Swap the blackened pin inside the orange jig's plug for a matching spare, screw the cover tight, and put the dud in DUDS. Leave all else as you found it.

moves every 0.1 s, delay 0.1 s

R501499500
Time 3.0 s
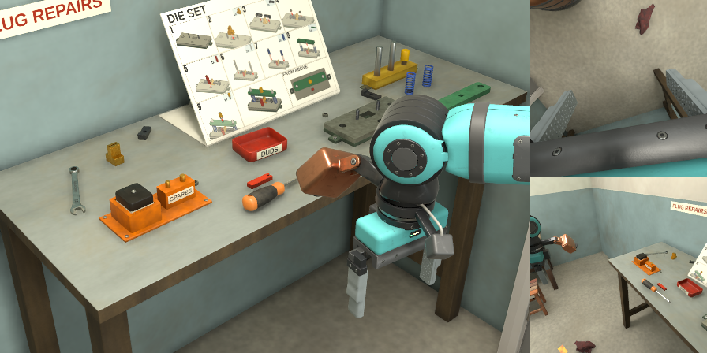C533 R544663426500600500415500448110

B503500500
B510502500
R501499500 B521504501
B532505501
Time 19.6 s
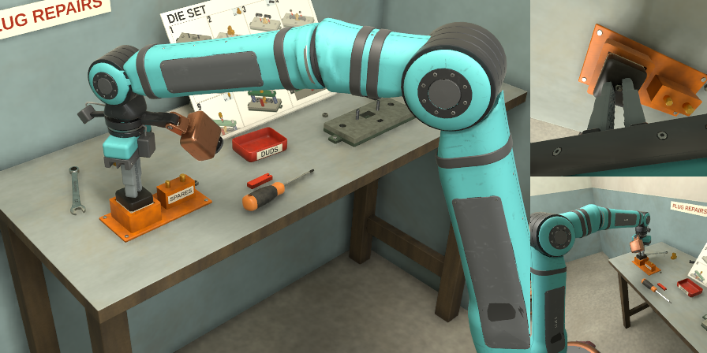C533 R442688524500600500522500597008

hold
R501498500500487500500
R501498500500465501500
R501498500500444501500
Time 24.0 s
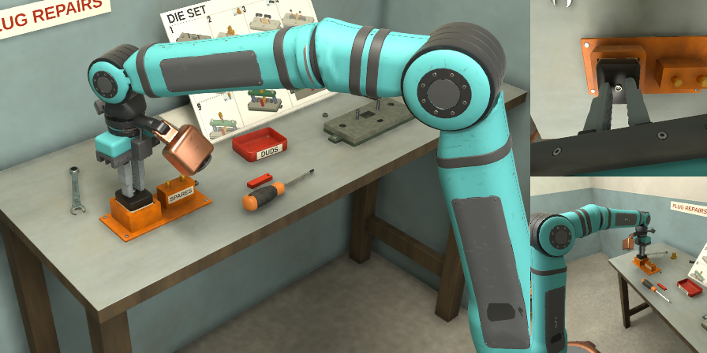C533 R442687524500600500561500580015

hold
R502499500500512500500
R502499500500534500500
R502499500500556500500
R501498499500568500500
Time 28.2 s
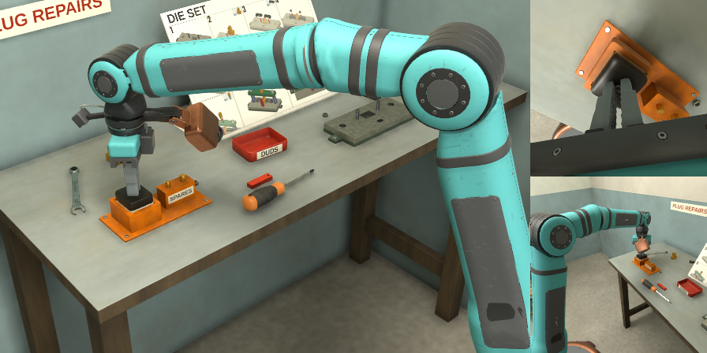C533 R442688524500600499482501598008

R501498499501428501500
R501498500500427501500
R501498500500427501500
R502498500500427501500
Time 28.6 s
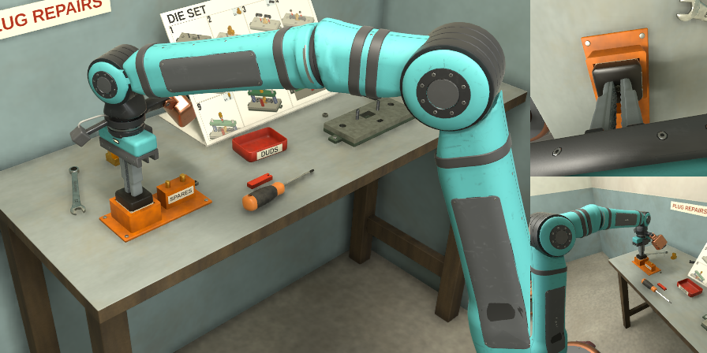C533 R442688524500600500415501553008

R502498500500427501500
R502498499500428501500
R501498499500428501500
R501498499500428501500
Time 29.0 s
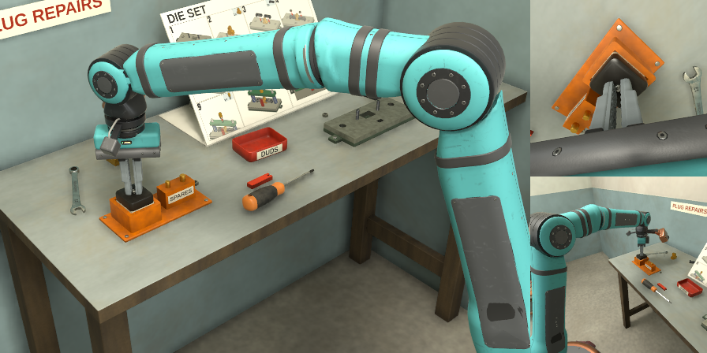C533 R442688524500600500404500472008

R501498500500427501500
R501498500500427501500
R501498500499427500500
R501498500500427500500
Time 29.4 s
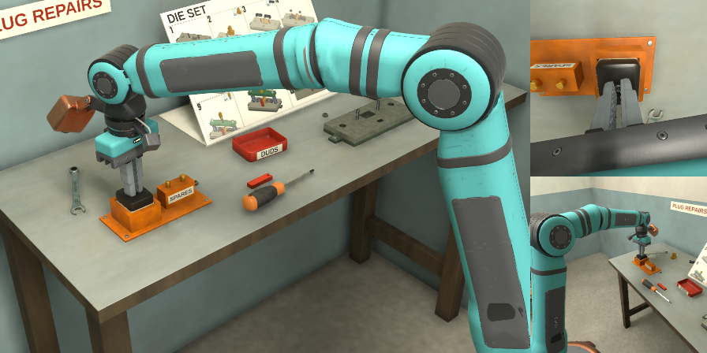C533 R442688524500600500456500410008

R501498500500427500500
R502498500500427500500
R502498500499428500500
R502498500499428500500
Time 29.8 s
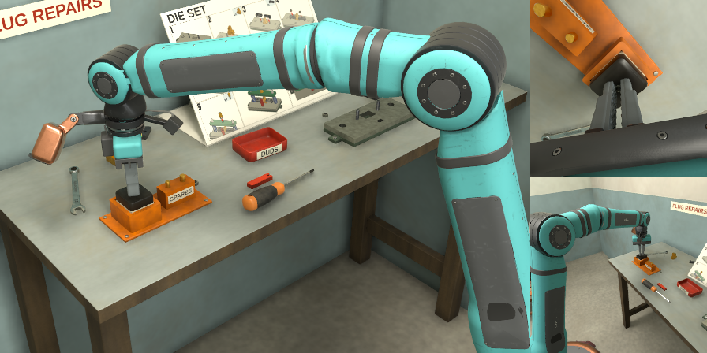C533 R442688524500600501538501407008

R502498500499428500500
R502498500500427500500
R501498500500427500500
R501498500501427499500
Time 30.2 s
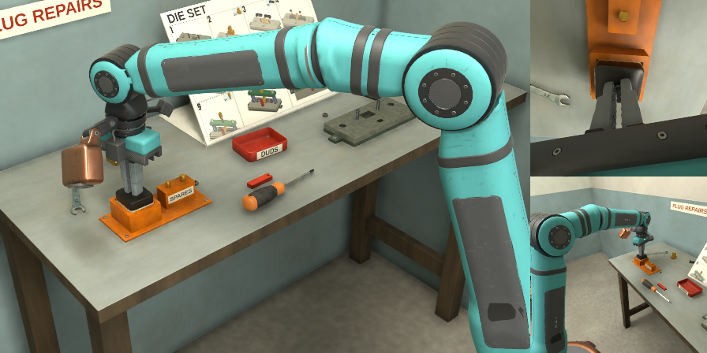C533 R442688524499600500594501465008

R501498500501427499500
R501498500501427500500
R501498500500427500500
R501498500500440500500
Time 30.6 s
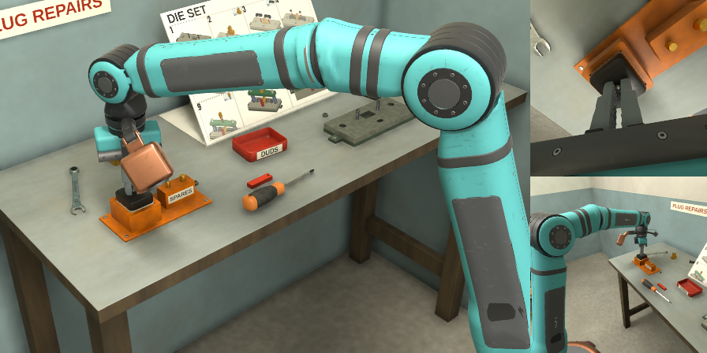C533 R442688524500600500588500547008

R501498500501462500500
hold
hold
hold
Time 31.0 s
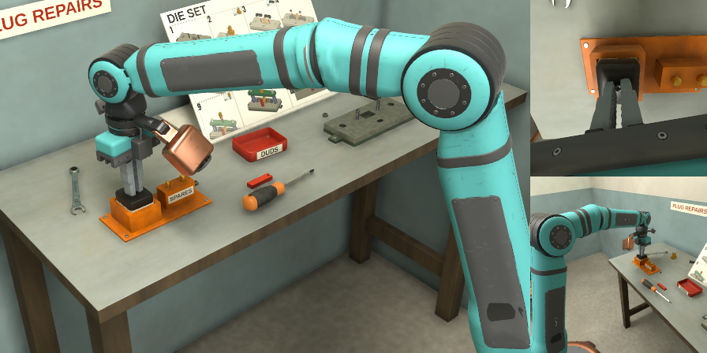C533 R442688524500600500560500580008

hold
R501498500500500500510
R501498500500500500507
hold
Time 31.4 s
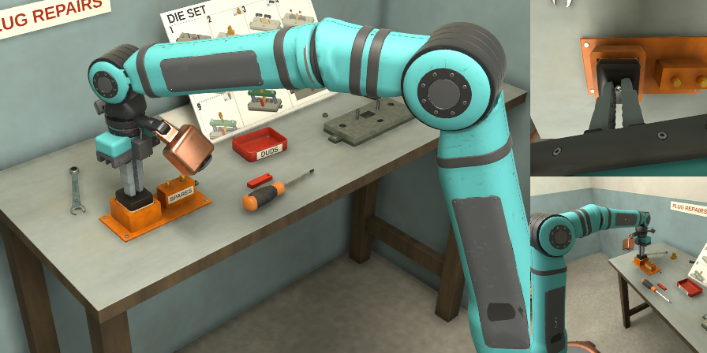C533 R442687524500600500560500580015

hold
R502499499500504500500
R502499499500523500500
R501499499500546500500
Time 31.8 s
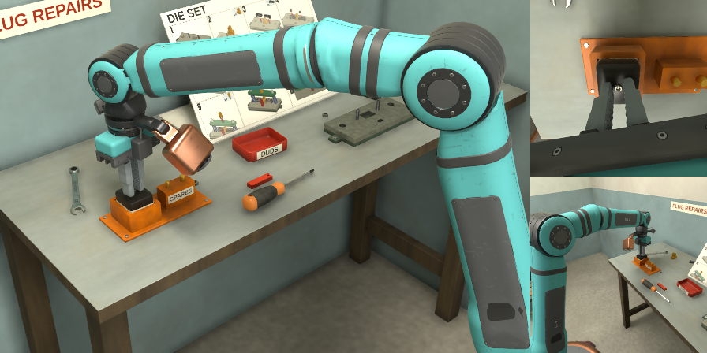C533 R442688524500600500565500576015

R501498500500564500500
R501498500500571500500
R501498500500572501500
R501499500500573501500
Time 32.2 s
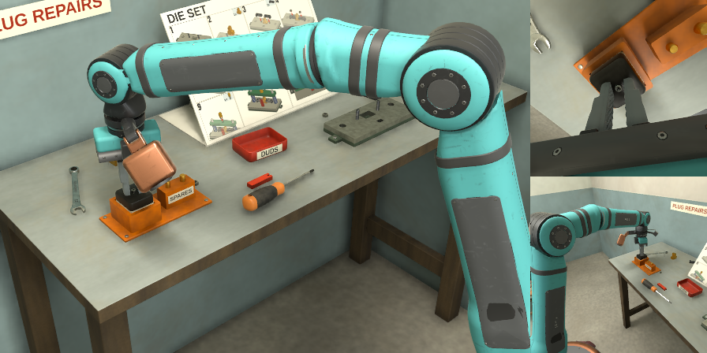C533 R442687524500600500599500511015

R501499500500573501500
R502498500500573500500
R502498500500573500500
R501498499500573500500
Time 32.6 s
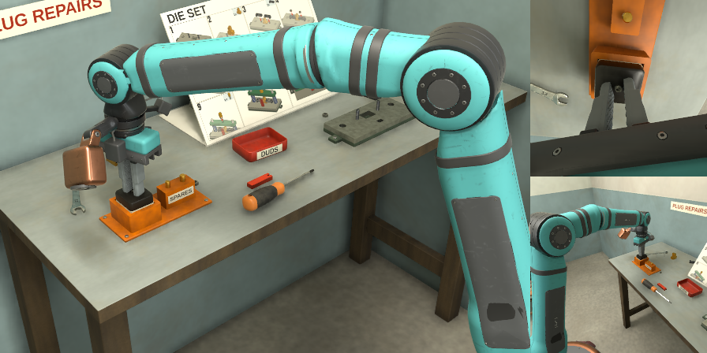C533 R442687524501600500575500433015

R501499499500573501500
R501499499500572501500
R502498500500572501500
R501498500500573500500
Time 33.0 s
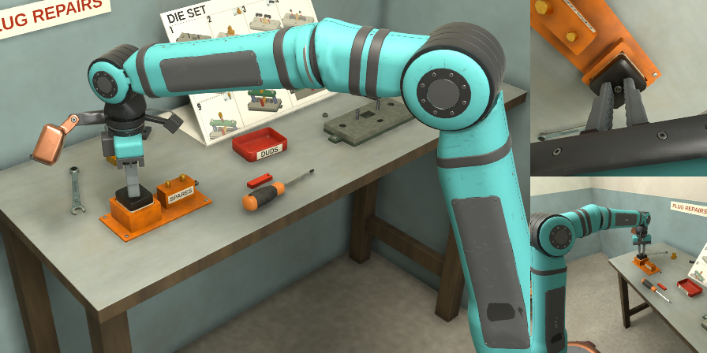C533 R442688524500600500501500400015

R501498500500573500500
R501499500500573500500
R501499499501573500500
R501498499501573500500
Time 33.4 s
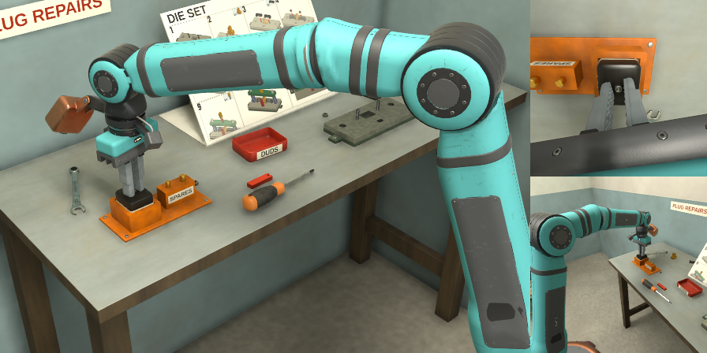C533 R442688524500600499426499433015

R501498499500572499500
R501498500500572500500
R501499500500572500500
R501499500500573499500
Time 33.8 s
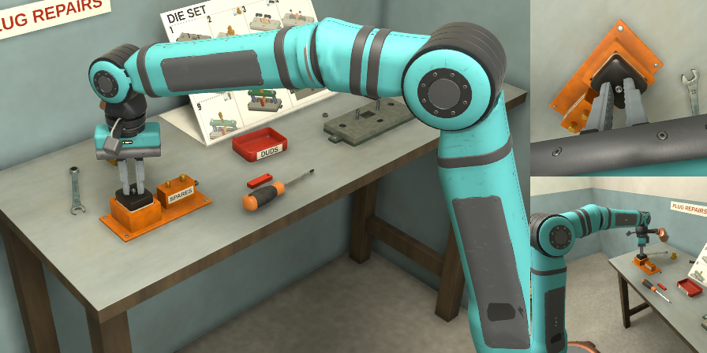C533 R442688524499600500400499510015

R501498500500573499500
R501498500500573499500
R501498500500573500500
R502499499500573500500
